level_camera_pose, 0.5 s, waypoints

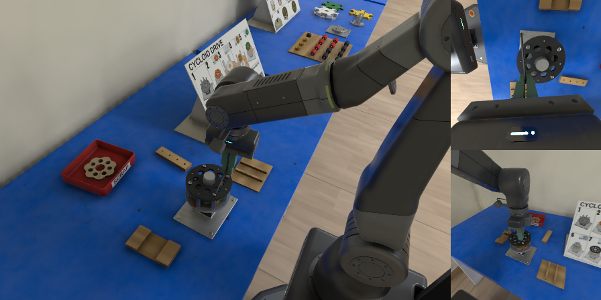R 58 572 532, 0 100 0, -94 -1 33, 3. Base. Camera 736, 6 69 72, 100 -9 0
R514643383500600500406499533003 B500500500

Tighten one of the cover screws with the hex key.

R516643383500600500415500447000
